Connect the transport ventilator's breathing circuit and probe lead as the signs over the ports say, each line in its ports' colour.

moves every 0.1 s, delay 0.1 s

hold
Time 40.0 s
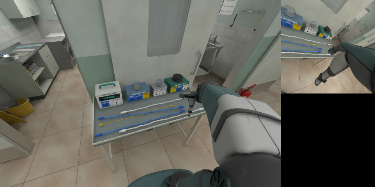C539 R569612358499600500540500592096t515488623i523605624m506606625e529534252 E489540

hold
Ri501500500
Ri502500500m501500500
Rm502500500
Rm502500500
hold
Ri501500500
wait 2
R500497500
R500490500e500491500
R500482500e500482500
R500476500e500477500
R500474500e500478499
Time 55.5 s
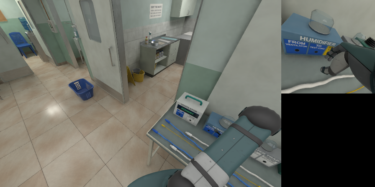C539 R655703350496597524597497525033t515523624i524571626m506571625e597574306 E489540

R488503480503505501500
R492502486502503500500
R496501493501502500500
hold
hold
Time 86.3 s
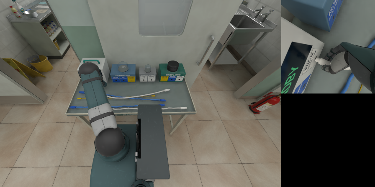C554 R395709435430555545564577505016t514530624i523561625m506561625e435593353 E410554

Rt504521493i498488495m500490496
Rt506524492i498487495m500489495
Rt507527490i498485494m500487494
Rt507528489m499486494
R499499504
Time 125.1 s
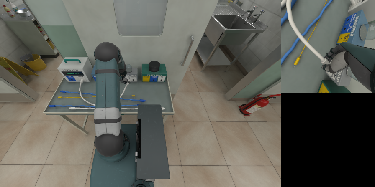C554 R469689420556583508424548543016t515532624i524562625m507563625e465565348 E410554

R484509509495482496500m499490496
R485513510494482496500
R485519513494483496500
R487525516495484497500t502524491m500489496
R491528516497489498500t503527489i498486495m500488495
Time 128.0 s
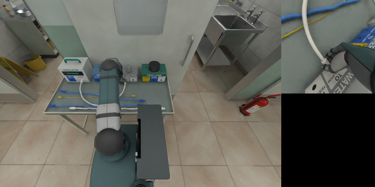C554 R459708438558578526420559501016t516532624i524562626m507563625e459594360 E410554

R500499503t502530488i497485495m499486494
Rt502531487i497484494m499485493
hold
Rt503535484i497481493m499483492
R502498505t504542477i496477490m499479489
R503497508500501500500t504543476i496476490
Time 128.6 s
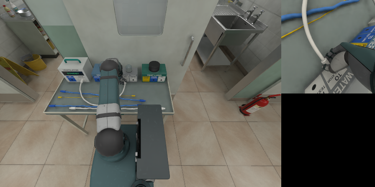C554 R459708439558578526420559501015t516532624i524562626m506563625e459595360 E410554

R504497510m497478489
R504497512501501500500i498476489
R504498512
R504496513t506542475
R506496516
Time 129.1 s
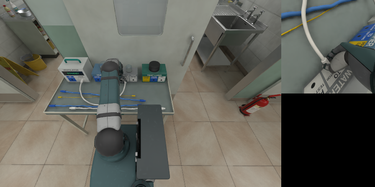C554 R460708441558578524420560501014t516534624i518563626m507564625e460597361 E410554

R506496517
R507495516
R507495515503502501500
hold
hold
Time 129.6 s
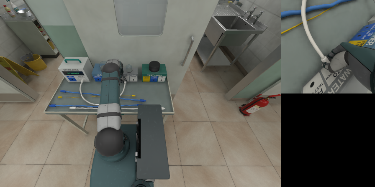C554 R460708443558578523420560500014t520537623i518566626m508566625e460600362 E410554

R503497506t501531485i502477492m498481492
R500499500503500501500t500511496i501492498m499493498
R500500498t500499500i499501500m500501500
R501500497t500497500i498503500m500503500
R501500496t500497500i498504500m500504500
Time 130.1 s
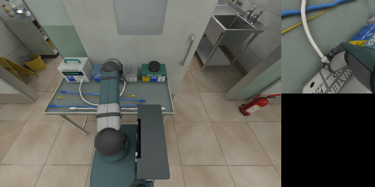C554 R459708441558578525420559501017t520535623i519567626m507567626e459597360 E410554

R500500495i499502500m500502500
R499500493499500500500t500496500i500499500m500499500
R499499492t498495501i501498500
R499500492499500500500t497495501i503498499
R500500492499500500500t496501501i505495499m500494499
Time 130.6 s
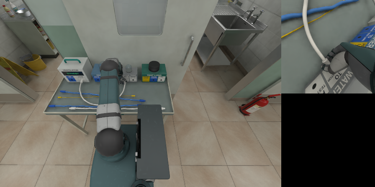C554 R459708438558578525420559501024t519530623i519569626m507569626e459594360 E410554

R501500496499500500500i504498499
Rt498504500i502500500m499497500
R501500502t499504500m499501500
Rt499500500i500499500m500499500
R500500502t501516495i499491498m500490496
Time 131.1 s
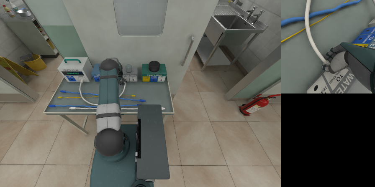C554 R459708437558578524420559500020t515531624i524566625m506566626e459593360 E410554

R500500502t504531486i498483494m499481492
R501498504500501500500t506541476i497479491m498477488
R502496507t505541476i497479491m498476488
R503495511t505539478i497480492
R504495514
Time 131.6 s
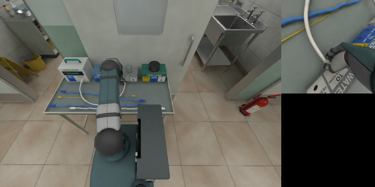C554 R459708437558578523420560500012t516536623i523561624m503565625e459595360 E410554

R504496516t504539478i495479492m496474488
R504496517502501500500t504539477
R504496516
Rt504539477i494478491m498472486
hold
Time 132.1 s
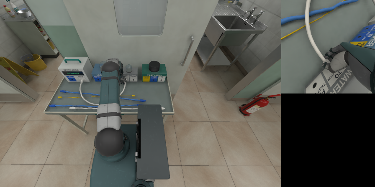C554 R460707440558578521420560499012t517537623i526562625m506567626e460598362 E410554

hold
R501498505t504537478i496478491m497473487
R500499498t504535481i496480492m497475488
R500500496502500500500t504532483i496482493m497476489
R500500495501500500500t503531485i496483494m497477490
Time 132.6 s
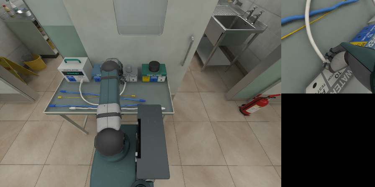C554 R460707439558578523420560500012t516537623i525561625m508567626e460595360 E410554

Rt504530486i497484494
Rt504529486
hold
Rt505529487m501479491
R500499499500500500500i498486495
hold
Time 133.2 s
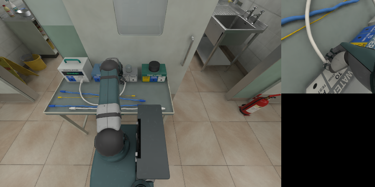C554 R459708438558578523420560500012t514536623i523561625m504566627e460594360 E410554

hold
hold
R500499499
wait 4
R500499498t504525489i498489495m501482492
R501499497t502509496i499498498m501492496
Rt501492500i500508500m501502498
R500498497t501487501i500510501m500505499
R498496496t501486501i500510501m500505499
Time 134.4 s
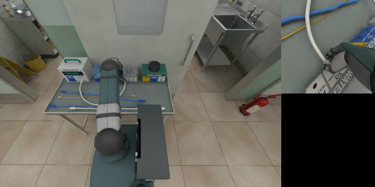C554 R460708438558578523420560500019t515532623i524565625m506568626e460594360 E410554

R496493497t500491501i500505501m500504500
R492489496500499500500t500497500i500501500m500501500
R490484493500498500500
R490480485500498500500
R492478479500498500500
